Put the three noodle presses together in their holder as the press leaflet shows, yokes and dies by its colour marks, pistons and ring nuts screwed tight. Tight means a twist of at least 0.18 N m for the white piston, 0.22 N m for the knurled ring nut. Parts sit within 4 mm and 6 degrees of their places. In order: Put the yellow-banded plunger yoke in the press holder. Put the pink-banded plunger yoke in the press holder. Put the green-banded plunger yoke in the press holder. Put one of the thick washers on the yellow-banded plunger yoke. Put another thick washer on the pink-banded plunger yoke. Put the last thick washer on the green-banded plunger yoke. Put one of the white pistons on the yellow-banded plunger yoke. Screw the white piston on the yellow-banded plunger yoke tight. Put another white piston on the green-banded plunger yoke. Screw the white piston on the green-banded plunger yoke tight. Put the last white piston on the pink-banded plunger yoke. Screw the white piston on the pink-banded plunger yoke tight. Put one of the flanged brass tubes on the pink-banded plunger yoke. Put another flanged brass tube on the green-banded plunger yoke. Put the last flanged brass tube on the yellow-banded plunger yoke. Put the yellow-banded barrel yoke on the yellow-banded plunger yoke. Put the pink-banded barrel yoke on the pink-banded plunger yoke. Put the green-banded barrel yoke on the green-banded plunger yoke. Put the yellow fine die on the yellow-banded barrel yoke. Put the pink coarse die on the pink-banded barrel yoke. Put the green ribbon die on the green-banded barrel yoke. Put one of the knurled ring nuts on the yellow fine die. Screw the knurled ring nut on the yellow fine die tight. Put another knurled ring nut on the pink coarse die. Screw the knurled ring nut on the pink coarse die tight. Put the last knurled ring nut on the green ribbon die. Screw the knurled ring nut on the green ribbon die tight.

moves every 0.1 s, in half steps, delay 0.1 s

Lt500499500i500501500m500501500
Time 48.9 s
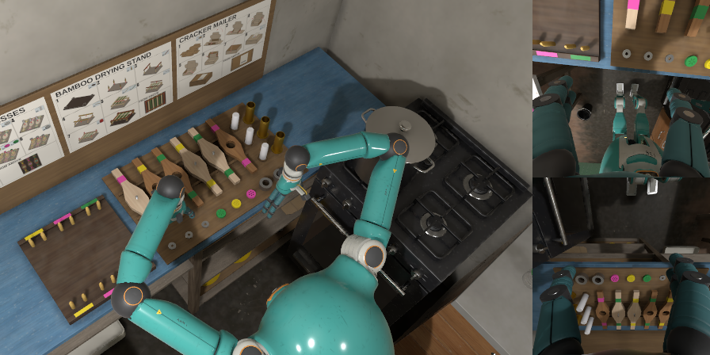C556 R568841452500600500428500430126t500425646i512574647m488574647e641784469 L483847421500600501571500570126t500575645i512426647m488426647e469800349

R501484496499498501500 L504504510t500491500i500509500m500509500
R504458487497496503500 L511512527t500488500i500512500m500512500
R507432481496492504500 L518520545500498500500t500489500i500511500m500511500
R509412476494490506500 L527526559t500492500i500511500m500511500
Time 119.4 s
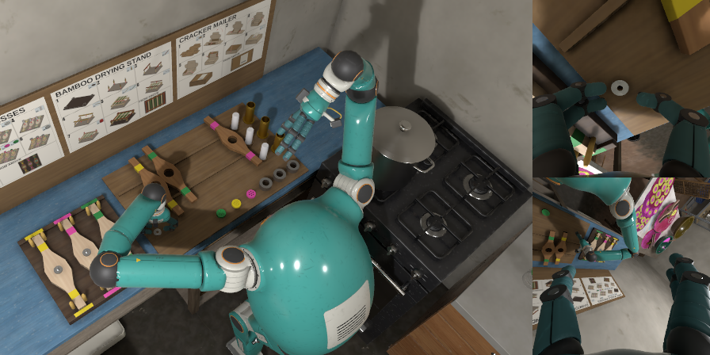C556 R552741433448575458495448414126t500425646i512574647m488574647e611753498 L467893441500600500599500510037t500528629i512474631m488474631e449815372

L500516500
hold
hold
hold
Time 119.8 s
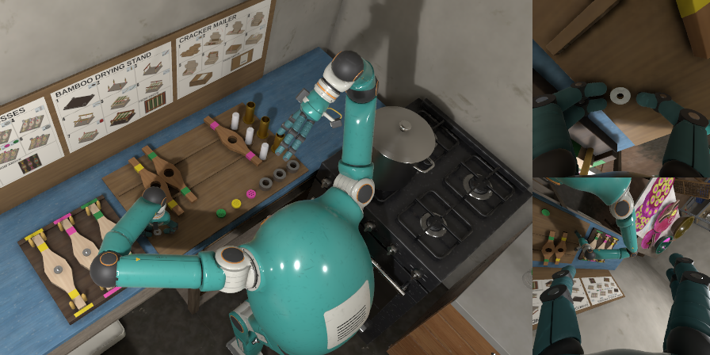C556 R552741433448575458495448414126t500425646i512574647m488574647e611753498 L466897442500600500599500510037t500528629i512474630m488474630e449817373

Lt500495500i500505500m500505500
hold
Lt500495500m500505500
Li500504500m500505500
Lt500498500i500504500m500505500
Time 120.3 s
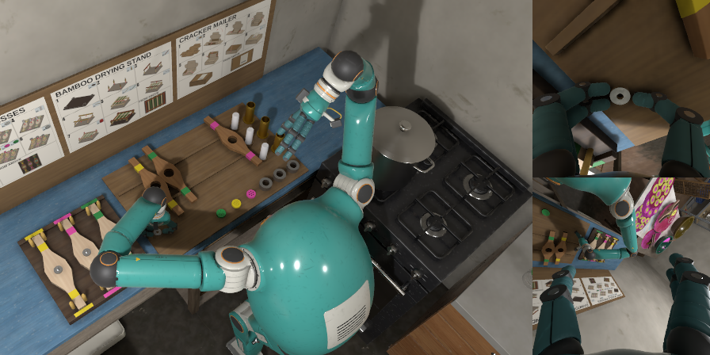C556 R552741433448575458495448414126t500425646i512574647m488574647e611753498 L466897442500600500599500510027t500523629i512479630m488479630e449817373

Lt500498500i500504500m500505500
Lt500497500i500504500m500504500
Lt500496500i500504500m500504500
Lt500496500i500504500m500504500
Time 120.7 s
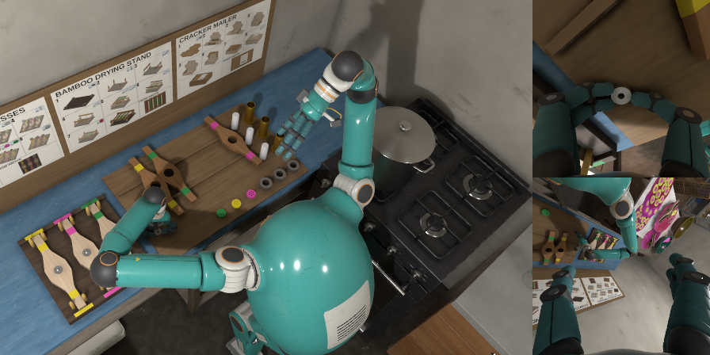C556 R552741433448574458495448414126t500425646i512574647m488574647e611753498 L467897442500600500599500510020t500520629i512483630m488484630e449817373

Lt500501500i500500501m500501500
Lt500499499i500501499m500502499
Lt500497498i500502498
L500498500t500496499i500503499m500503499
L500490500t500496499
L497478498
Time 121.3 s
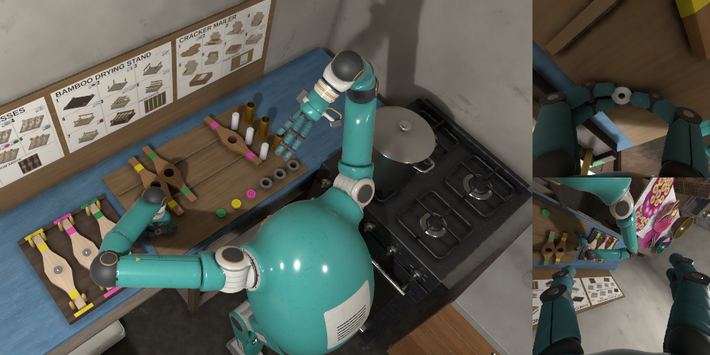C556 R552741433448575458495448414126t500425646i512574647m488574647e611753498 L467897442500600500599500510018t500519629i512484630m488485631e449817373

L492468497
L472458493
L444452487
L423450478
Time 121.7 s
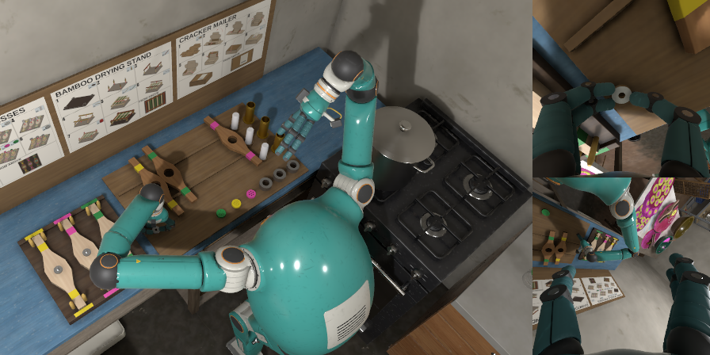C556 R552741433448574458495448414126t500425646i512574647m488574647e611753498 L464890441500600500600500510018t500519630i512484631m488485631e449814370

L413452475
L409460474
L407472473
L420490478
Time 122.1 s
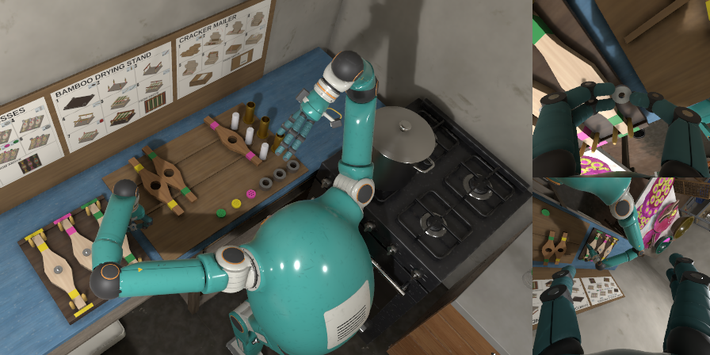C556 R552741433448574458496448414126t500425646i512574647m488574647e611753498 L445880435500600500599500510018t500519630i512484631m488485631e452810362

L444508484500500500500
L469514491
L488508496
hold
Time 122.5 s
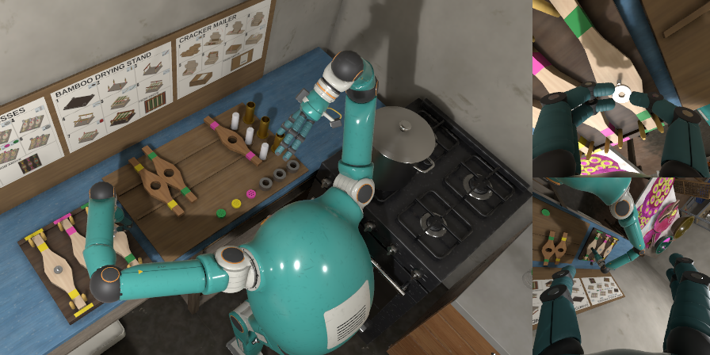C556 R552741433448575458495448414126t500425646i512574647m488574647e611753498 L432880431501600500600499510018t500519630i512484631m488485631e452811361

hold
hold
L502514501502500501500e501496498
L502528501503500502500e500500500
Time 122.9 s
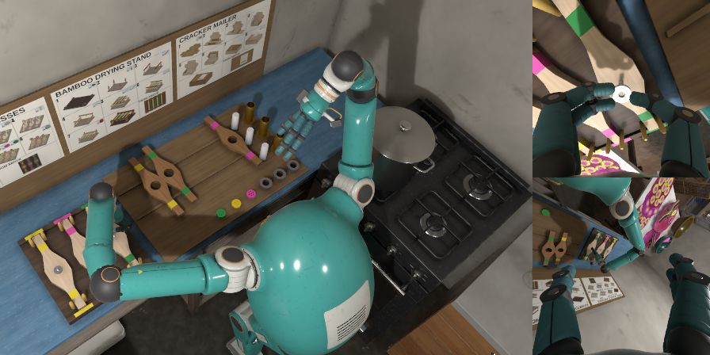C556 R552741433448575458495448414126t500425646i512574647m488574647e611753498 L432881431500600500600500510018t500519630i512484631m488485631e452811361

L500528500e499504502
L500524500
L500524500
L500524500
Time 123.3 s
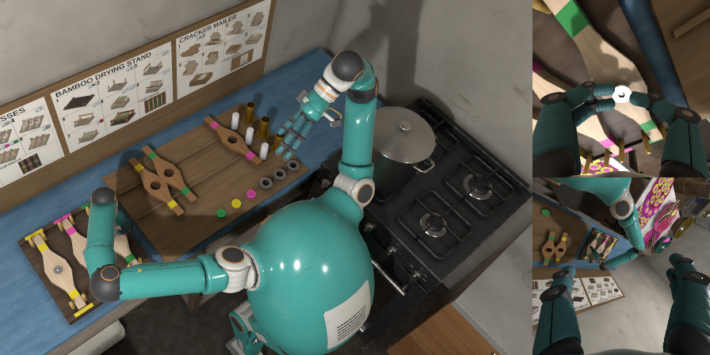C556 R552741433448575458495448414126t500425646i512574647m488574647e611753498 L432886432499600501600501510018t500519630i512484631m488485631e452811361

L502516501
hold
hold
Lt500498499
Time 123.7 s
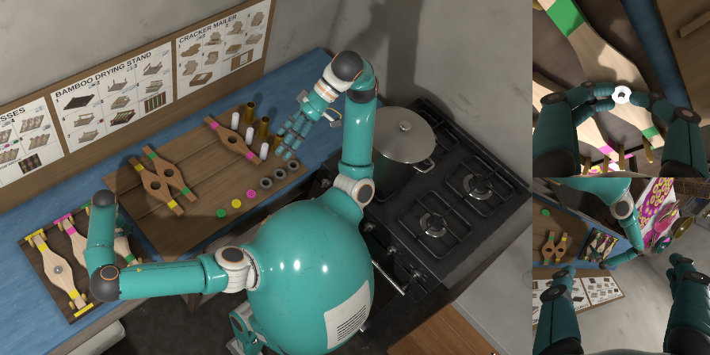C556 R552741433448575458495448414126t500425646i512574647m488574647e611753498 L432889432499600501599501510018t500519630i512484631m488485631e452812362

L500500500t500499500i500501500m500501500
Lt500501500i500499500m500499500
Lt500503500i500498500m500498500
Lt500504500i500496500m500496500
Lt500508500i500492500m500491500
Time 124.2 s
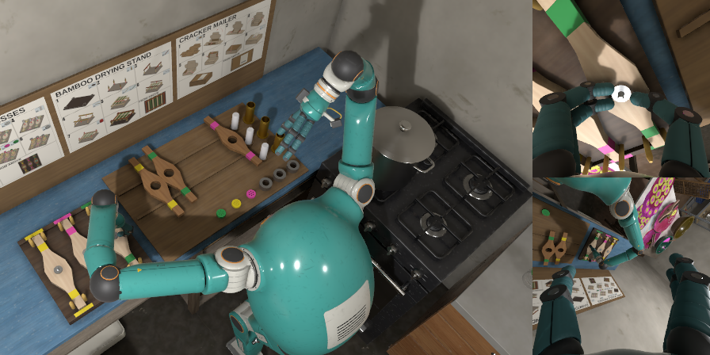C556 R552741433448574458495448414126t500425646i512574647m488574647e611753498 L432889432499600501600501510021t500521630i512483631m488483631e452812362

Li500491500m500491500
Lm500493499
hold
hold
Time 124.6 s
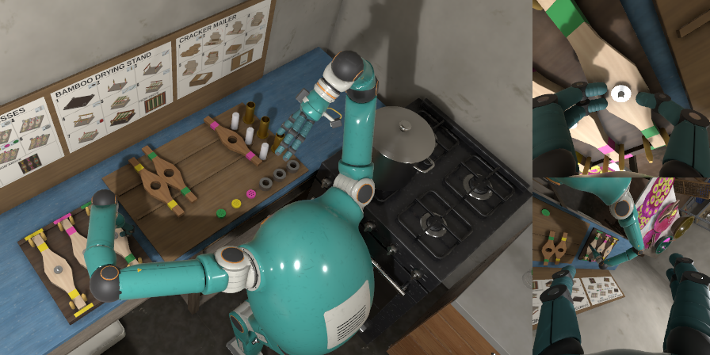C556 R552741433448575458495448414126t500425646i512574647m488574647e611753498 L432889432499600501600501510037t500528630i512474631m488474631e452812362

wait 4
L500496500
L500474500
L500452500
L500446500
